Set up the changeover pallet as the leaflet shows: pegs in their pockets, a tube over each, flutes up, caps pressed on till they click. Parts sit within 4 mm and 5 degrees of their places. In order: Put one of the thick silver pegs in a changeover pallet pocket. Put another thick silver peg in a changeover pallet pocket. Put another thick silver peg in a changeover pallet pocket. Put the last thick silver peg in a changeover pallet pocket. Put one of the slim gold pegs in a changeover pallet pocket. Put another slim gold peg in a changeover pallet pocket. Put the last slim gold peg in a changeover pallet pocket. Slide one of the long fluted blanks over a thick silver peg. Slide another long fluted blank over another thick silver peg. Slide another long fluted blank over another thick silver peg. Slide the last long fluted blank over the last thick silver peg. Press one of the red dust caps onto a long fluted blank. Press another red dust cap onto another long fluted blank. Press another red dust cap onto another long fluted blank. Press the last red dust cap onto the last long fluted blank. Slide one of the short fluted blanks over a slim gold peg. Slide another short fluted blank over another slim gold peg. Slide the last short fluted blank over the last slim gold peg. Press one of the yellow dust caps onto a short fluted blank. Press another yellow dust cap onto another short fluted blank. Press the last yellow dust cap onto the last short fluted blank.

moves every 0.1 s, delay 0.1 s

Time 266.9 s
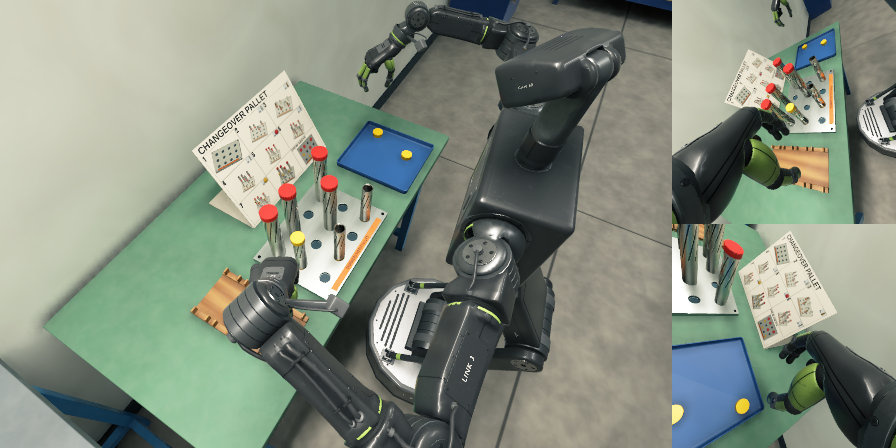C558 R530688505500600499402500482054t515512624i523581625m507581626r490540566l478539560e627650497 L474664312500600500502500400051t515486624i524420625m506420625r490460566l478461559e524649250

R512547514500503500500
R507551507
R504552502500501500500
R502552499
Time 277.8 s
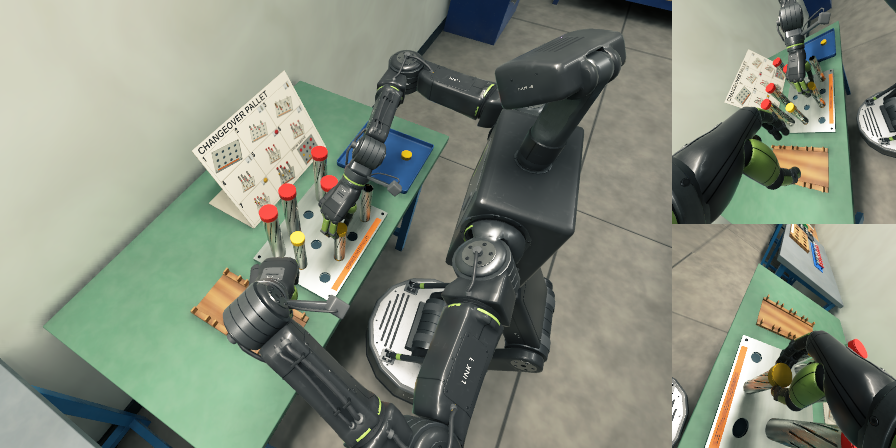C558 R497705378499600499427499432029t513523624i523567625m506566625r490543556l478542551e542652467 L474664312500600500502500400051t515486624i524420625m506420625r490460566l478461559e524649250

hold
R503507502t503523494i499490497m500488496
R503501502t501508498i500497499m499496499
R503496502t500499500i500501500m499501500
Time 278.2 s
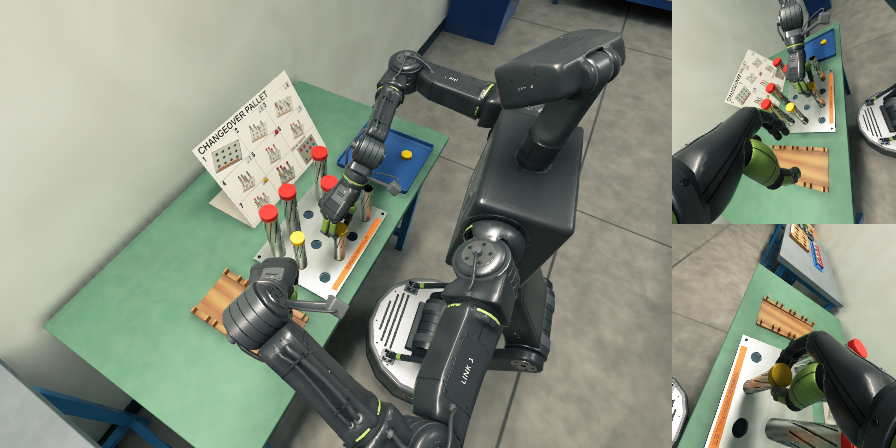C558 R497705378499600500427499432030t514522624i524567625m507567625r490543556l478542551e542651467 L474664312500600500502500400051t515486624i524420625m506420625r490460566l478461559e524649250

R502496501t499497500i500503500m500503500
Rt499496500i500505500m500505500
Rt500492500i500511501m500512500r500499502l500498504
Rt501494500m500510500r500498506l500499503
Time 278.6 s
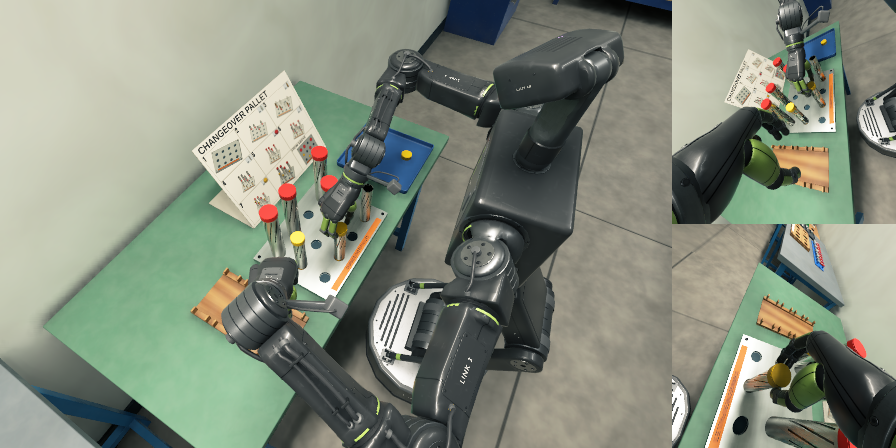C558 R497704378500600500427500432041t513517624i524574625m506573625r490542557l478542551e542651467 L473664312500600500502500400051t515486624i524420625m506420625r490460566l478461559e524649250

Rt502500500i500502500m500503500r500499504l501498506
R502491501t501498500i500503500m500503500r500499503l500499502
R502478502t501498500r500500502l500500502
R504466507l500500502
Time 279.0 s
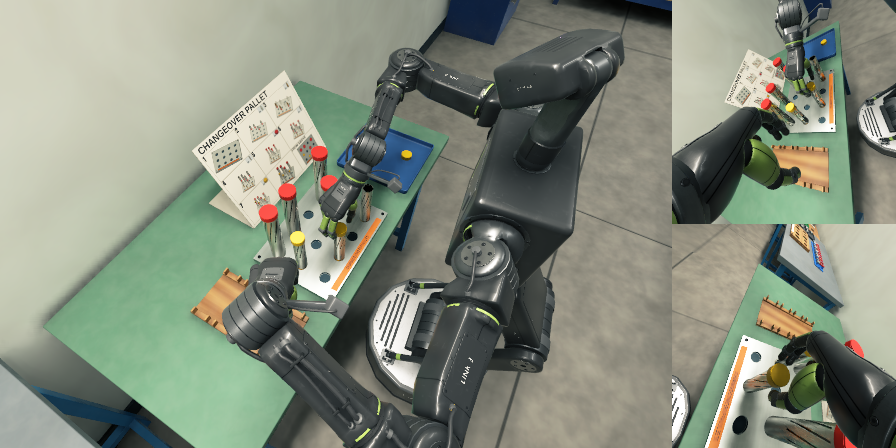C558 R498700378500600500427500432051t514514624i524580626m506580625r490541562l478540556e542648467 L473664312500600500502500400051t515486624i524420625m506420625r490460566l478461559e524649250

R508458514500499500500r500500502
R515461525500497500500r500500502e520478521
R522473535500495500500r500500502l500500502e529486529
R526487541500495499500r500500502
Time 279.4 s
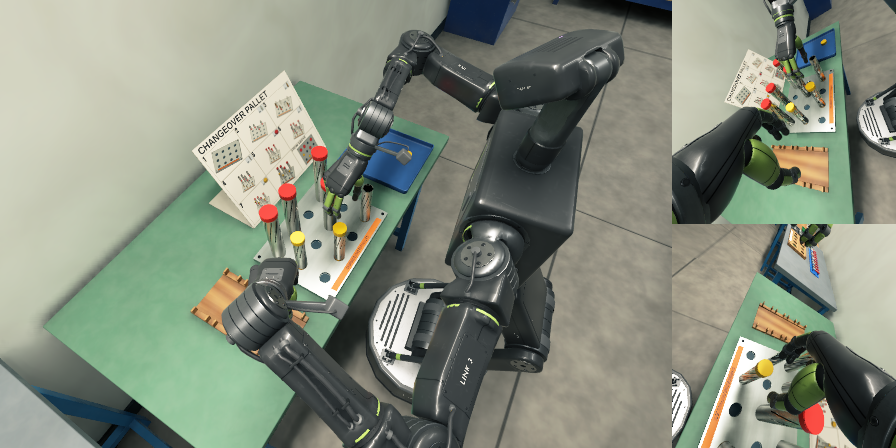C558 R503685388499600500430500429054t515512624i524581626m506581625r490541564l478540558e551640476 L474664312500600500502500400051t515486624i524420625m506420625r490460566l478461559e524649250

R527498544500495499500
R527504544500495500500r500499501l501499501
R527507545500494500500
R527507544500494499500r500500501
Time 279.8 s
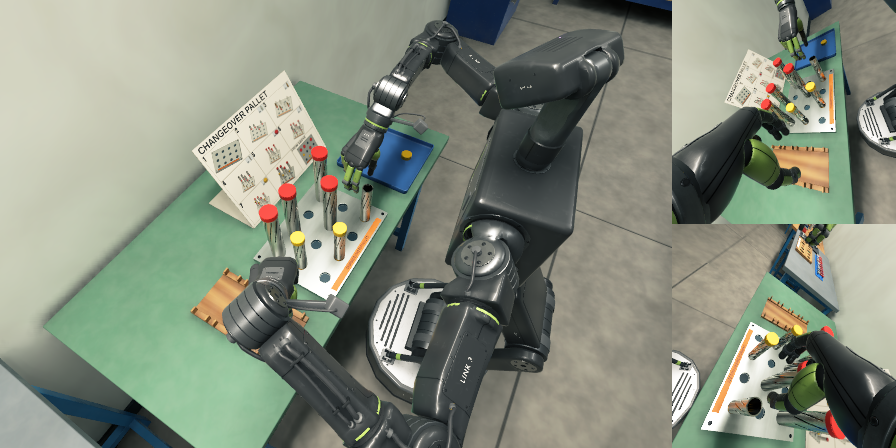C558 R515685408499600500436499423054t515512624i524581626m506581625r490540566l479539560e570645491 L473664312500600500502500400051t515486624i524420625m506420625r490460566l478461559e524650250

R528508544500495499500e551510521
R528507545500495500500e553508516
R527507544500494500500e553507512
R527508544500494499500
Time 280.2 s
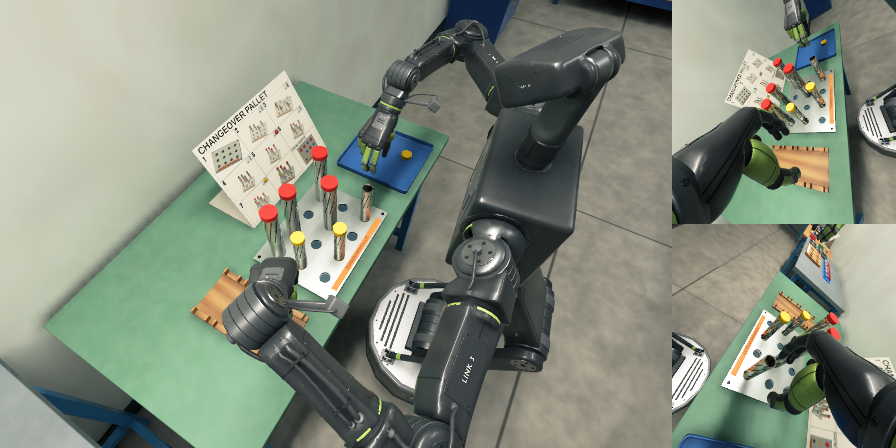C558 R526689427499600499443499418054t515512624i524581626m506581625r490540566l479539560e594649499 L474664312500600500502500400051t515486624i524420625m506420625r490460566l478461559e524649250

R527507544501495499500
R527507545501495500500
R526507544500495500500
R527507544500495499500
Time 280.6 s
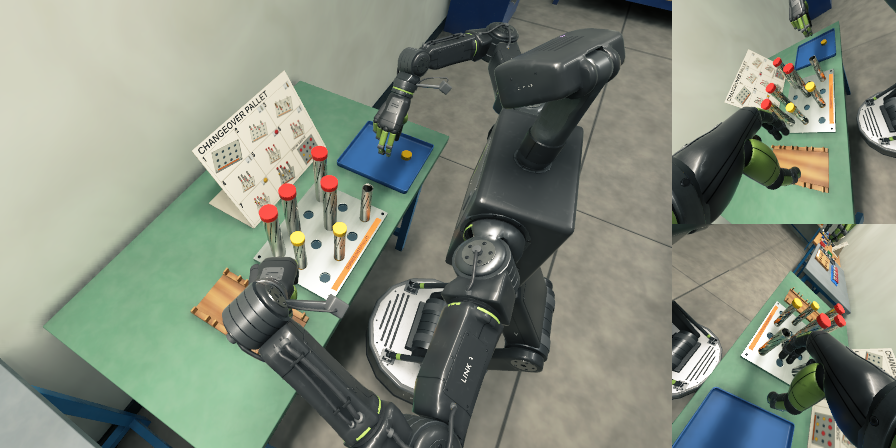C558 R538692446499600499449499414054t515512624i524581626m506581625r490540566l479539560e616651499 L474664312500600500502500400051t515486624i524420625m506420625r490460566l478461559e524649250

R527507544501494499500
R527508544501494500500
R526511543500494500500
R525518541500495499500
